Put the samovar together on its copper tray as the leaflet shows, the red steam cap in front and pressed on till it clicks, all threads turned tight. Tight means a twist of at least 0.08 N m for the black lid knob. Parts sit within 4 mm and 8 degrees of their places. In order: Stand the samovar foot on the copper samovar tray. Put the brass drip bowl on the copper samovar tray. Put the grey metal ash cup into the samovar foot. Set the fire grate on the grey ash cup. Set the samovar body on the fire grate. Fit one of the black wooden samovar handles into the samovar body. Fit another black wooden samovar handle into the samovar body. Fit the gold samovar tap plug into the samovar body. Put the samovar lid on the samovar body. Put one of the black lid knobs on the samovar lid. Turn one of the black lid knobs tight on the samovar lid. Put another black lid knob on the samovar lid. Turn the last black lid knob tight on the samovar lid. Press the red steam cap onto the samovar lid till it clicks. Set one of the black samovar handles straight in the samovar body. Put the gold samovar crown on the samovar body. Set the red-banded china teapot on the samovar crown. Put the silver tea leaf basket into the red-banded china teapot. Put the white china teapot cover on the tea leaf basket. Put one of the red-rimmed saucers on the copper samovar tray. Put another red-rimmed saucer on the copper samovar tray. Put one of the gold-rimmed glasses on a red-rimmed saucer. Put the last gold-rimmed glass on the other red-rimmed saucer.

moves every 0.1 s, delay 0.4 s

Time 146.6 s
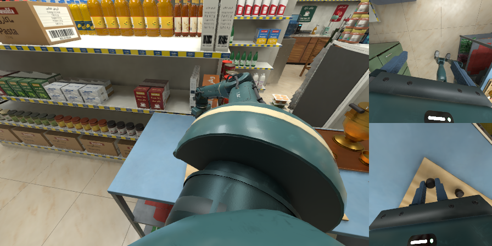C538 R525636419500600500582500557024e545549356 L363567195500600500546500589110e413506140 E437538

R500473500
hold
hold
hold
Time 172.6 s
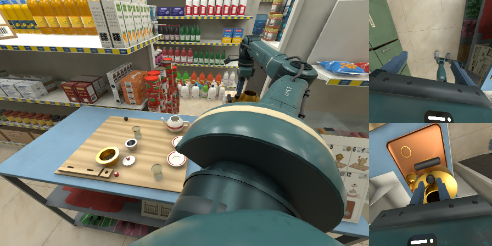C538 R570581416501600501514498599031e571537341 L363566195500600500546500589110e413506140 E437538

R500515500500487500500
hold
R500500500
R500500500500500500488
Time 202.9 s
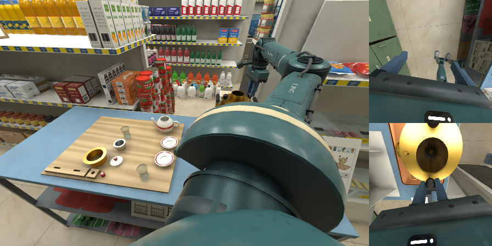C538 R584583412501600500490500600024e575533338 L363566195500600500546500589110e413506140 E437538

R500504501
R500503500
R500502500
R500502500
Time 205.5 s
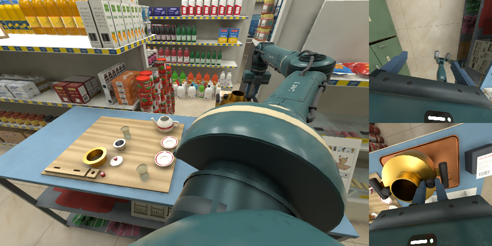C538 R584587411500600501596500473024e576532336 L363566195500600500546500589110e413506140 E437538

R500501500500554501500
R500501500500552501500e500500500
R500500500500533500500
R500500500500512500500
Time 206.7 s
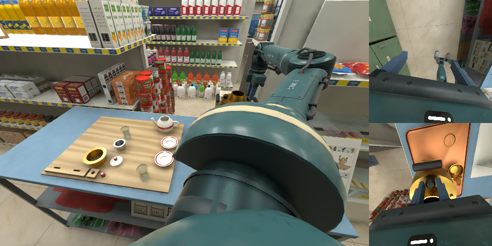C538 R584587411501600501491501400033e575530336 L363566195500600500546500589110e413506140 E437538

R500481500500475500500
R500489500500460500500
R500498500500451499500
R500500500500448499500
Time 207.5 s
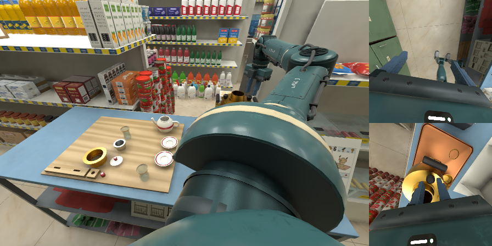C538 R584581411501600501552500414031e575528336 L363566195500600500546500589110e413506140 E437538

R500500500500447499500e501504501
R500500500500447499500
R500500500499447500500
R500500500499448499500
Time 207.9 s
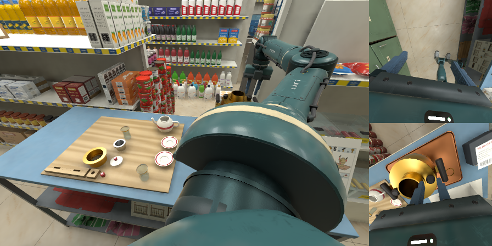C538 R584581411500600501597500475031e575530336 L363566195500600500546500589110e413506140 E437538

R500500500500447500500
R500500500500447500500
R501500500500447500500e501505499
R500500500500447499500
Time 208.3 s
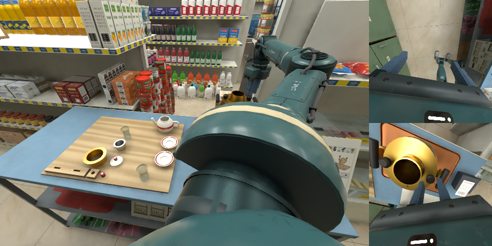C538 R584581411500600500587499549031e575531337 L363567195500600500546500589110e413506140 E437538

R499500500500448499500
R500500500499448499500
R500506500499455500500
R500516500500467500500
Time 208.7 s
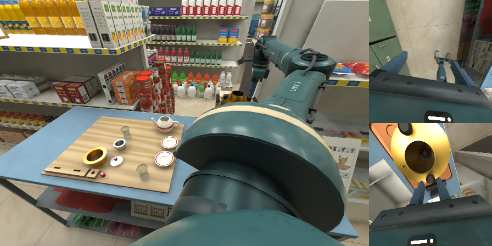C538 R584581411500600501528499596031e575531337 L363567195500600500546500589110e413506140 E437538

R500518500500480500500
R500510500
R500502501500498500500
R500500500
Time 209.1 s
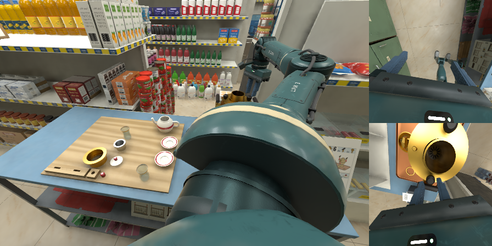C538 R584583411501600501460500592031e575532337 L363567195500600500546500589110e413506140 E437538

R500500500500500500488
hold
hold
hold
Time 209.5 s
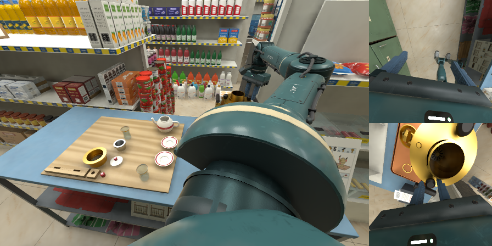C538 R584586412501600501449500586031e576533337 L363567195500600500546500589110e413506140 E437538

R500500500500505500500
R500501501500513500493
R500502501500518500504
R500502502500520500500e499505501
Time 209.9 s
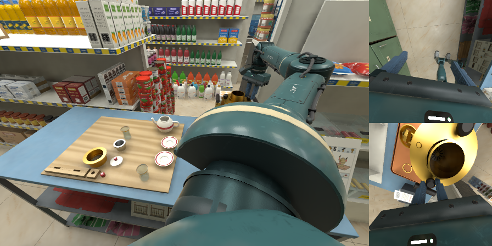C538 R584587411501600501449500586024e576533337 L363567195500600500546500589110e413506140 E437538

R500502502500527500500
R500502502501540501500
R500502501501549500500
R500502501500552500500
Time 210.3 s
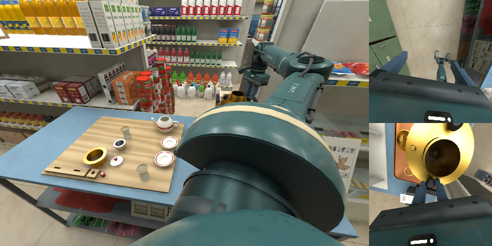C538 R584587412501600501466500594024e575533337 L363567195500600500546500589110e413506140 E437538

R500502501500554501500
R500502502501553501500
R500502501501554500500e501500500
R500502501500553500500
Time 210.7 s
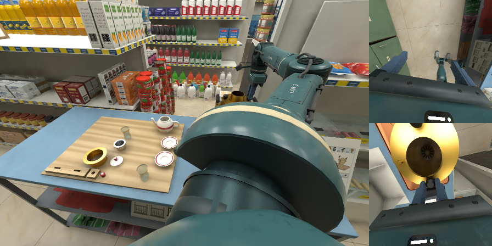C538 R584587412501600500525499597024e575534337 L363567195500600500546500589110e413506140 E437538

R500502501500553500500
R500501501500553500500
R500501501501553500500e502501499
R500501501501553500500
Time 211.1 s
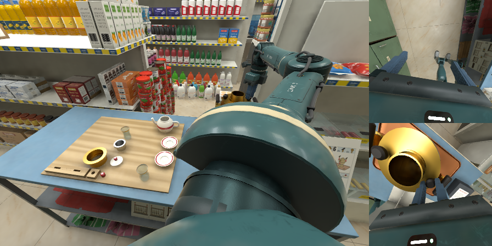C538 R584587412500600501586499551024e575532337 L363567195500600500546500589110e413506140 E437538

R500501501501553500500
R500501501500553501500
R500501501500553501500
R500501500500553500500
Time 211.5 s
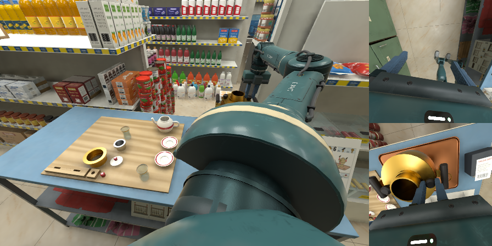C538 R584587412500600501599500487024e575532337 L363566195500600500546500589110e413506140 E437538

R500501500501553500500
R500501500501553501500e502501499
R500501500500542501500
R500501501500521500500
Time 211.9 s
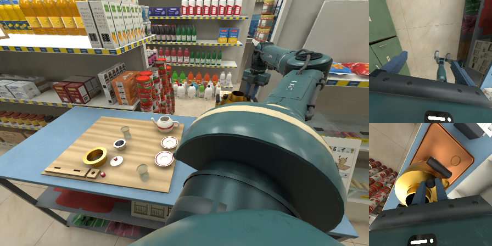C538 R584587412500600501562500422024e575531337 L363567195500600500546500589110e413506140 E437538

R500501500500506500500
hold
hold
R500501500500500500510
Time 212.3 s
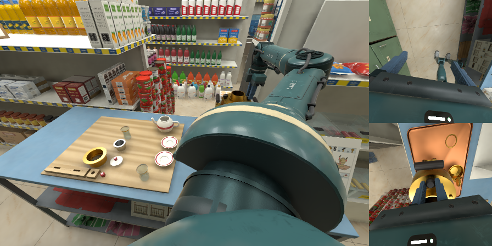C538 R584587412501600501492501400024e575530337 L363566195500600500546500589110e413506140 E437538

R500501500500500500507
hold
hold
R500494500500495500500
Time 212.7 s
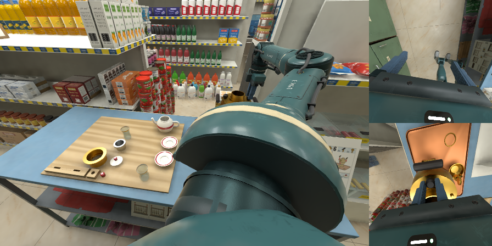C538 R584587412500600501490501401024e575530337 L363566195500600500546500589110e413506140 E437538

R500483500500487500500
R500481500500475500500
R500489500500460499500
R500497500500451499500
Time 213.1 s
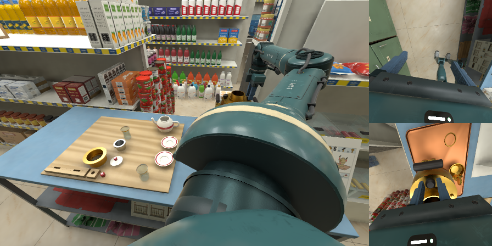C538 R584587412500600501490501400031e575530337 L363566195500600500546500589110e413506140 E437538

R500500500500448499500
R500500500499447500500
R500500500499447500500
R500501500500447499500e502504500
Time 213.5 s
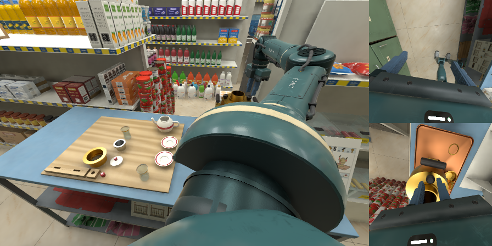C538 R584581412501600501534501406031e574529337 L363566195500600500546500589110e413506140 E437538

R500500500500448499500
R500500500500447500500
R500500500500447500500
R500500500500446499500
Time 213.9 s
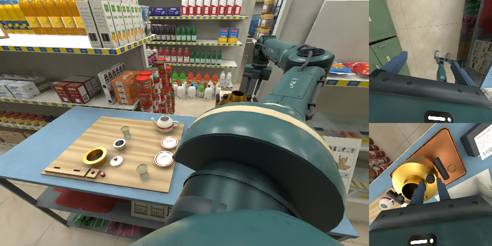C538 R584581412501600501590500456031e574529337 L363566195500600500546500589110e413506140 E437538

R500500500500447499500e501503500
R500500500499447499500
R500500500499448500500
R500500500500447499500
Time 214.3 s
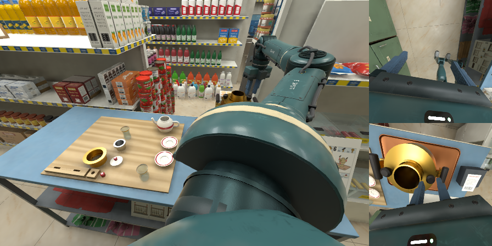C538 R584581412500600501595499531031e575530337 L363566195500600500546500589110e413506140 E437538

R500500500500447499500
R500500500500448499500e501503501
R500500500499448500500
R500506501499454500500
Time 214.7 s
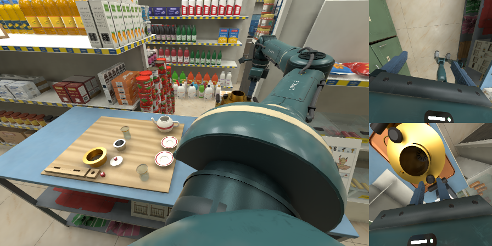C538 R584581412501600501546499589031e575531337 L363566195500600500546500589110e413506140 E437538

R500516500500467500500
R500519500500481500500
R500511500500492500500
hold
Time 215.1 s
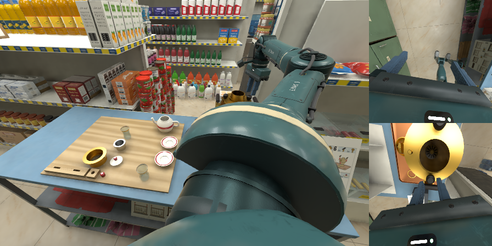C538 R584581412501600501473499596031e575531337 L363566195500600500546500589110e413506140 E437538

R500499500
R501499500500500500488
hold
hold
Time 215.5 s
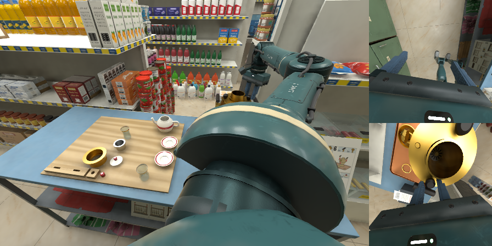C538 R584587412501600501450499587031e575533337 L363566195500600500546500589110e413506140 E437538

hold
R500501500500505500500
R500501501500513500493
R500502501500518500504
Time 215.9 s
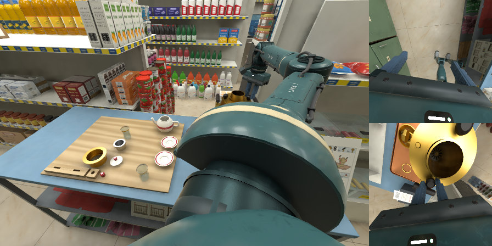C538 R584586412501600501450499586024e575533337 L363566195500600500546500589110e413506140 E437538

R500502502500520500500
R500502502500527500500e499503501
R500502502501540500500
R499502502501549501500
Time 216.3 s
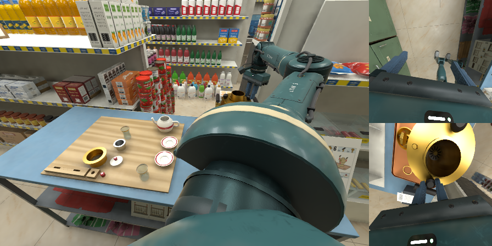C538 R584586412501600501461499592024e575533337 L363566195500600500546500589110e413506140 E437538

R499502501501552501500
R499502501501553501500
R500502501500553500500e499501501
R500502501500553500500
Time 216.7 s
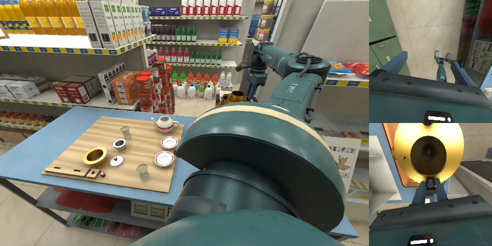C538 R584587413501600501507499600024e575533338 L363567195500600500546500589110e413506140 E437538

R500502501501553501500
R499502501501554501500
R500502501500553500500
R500502501500553500500e499500501
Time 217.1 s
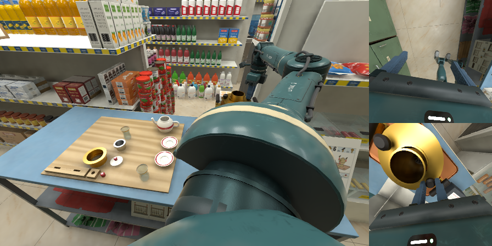C538 R584587413501600501574499567024e575532338 L363567195500600500546500589110e413506140 E437538

R500502501501554500500
R500502501501554501500
R500502501500552501500
R500502501500553501500e499499501
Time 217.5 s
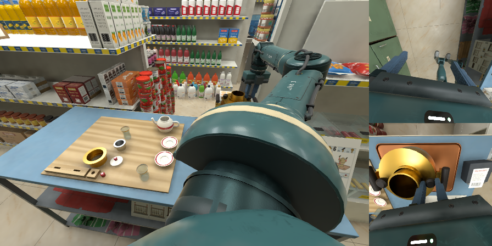C538 R584587413501600501600499496024e574531338 L363567195500600500546500589110e413506140 E437538

R500502501500553500500
R500502501500553500500
R500501501501554500500e501500500
R500501501501541500500
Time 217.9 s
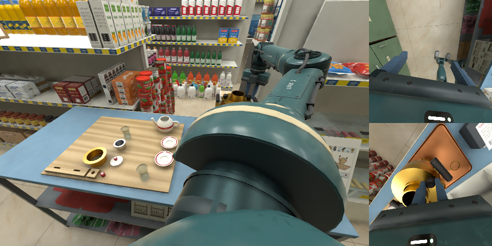C538 R584587413500600501575500434024e574531338 L363566195500600500546500589110e413506140 E437538

R501501501500520501500
hold
hold
hold
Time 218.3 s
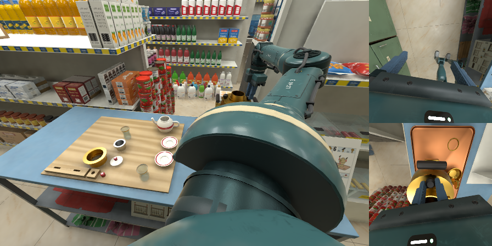C538 R584587413501600501500501400024e574530338 L363567195500600500546500589110e414506140 E437538

R500501500501500500510
R500501500501500500507
R500501500500500500500
hold
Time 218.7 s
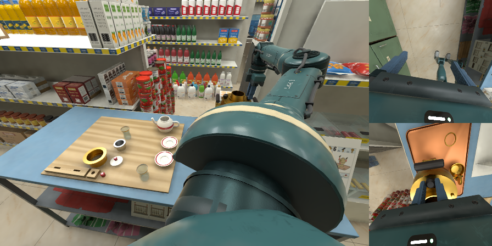C538 R584587413500600501489501401024e574530338 L363567195500600500546500589110e413506140 E437538

R500494500500495500500
R500483500500487500500
R500480500500475499500
R500489500500461499500
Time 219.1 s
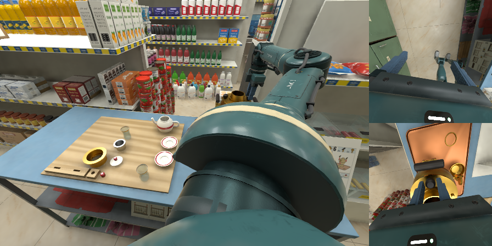C538 R584587413500600501489501401031e574530338 L363566195500600500546500589110e413506140 E437538

R500497500500451500500
R500500500500447500500
R500500500500448500500
R500500500500448500500
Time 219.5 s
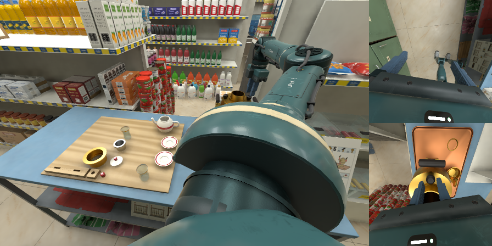C538 R584581413501600501515501401031e573529338 L363567195500600500546500589110e413506140 E437538

R500500500500447500500e500504502
R500501500500447499500
R500500500500447499500
R500500500500447500500
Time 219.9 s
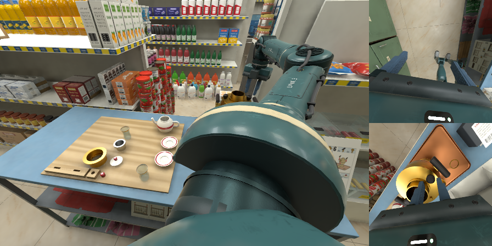C538 R584581413500600501579501439031e574529338 L363566195500600500546500589110e413506140 E437538

R500500500500448500500
R500501500500447500500e501506501
R500500500500448499500
R499500500500448500500
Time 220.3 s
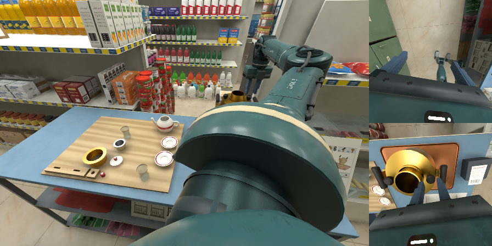C538 R584581413500600501599500511031e574530338 L363566195500600500546500589110e413506140 E437538

R500500500500448499500
R500500500500448500500
R500500500500447499500
R500500500500447500500
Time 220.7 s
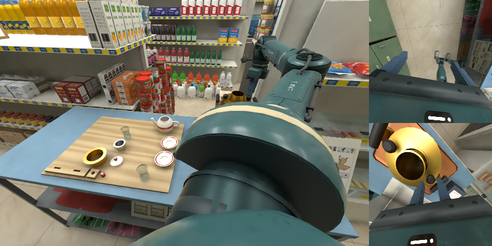C538 R584581413500600501564499577031e574531338 L363567195500600500546500589110e413506140 E437538

R501506500500454500500
R500516500500466500500e502509501
R500518501500480499500
R499511501
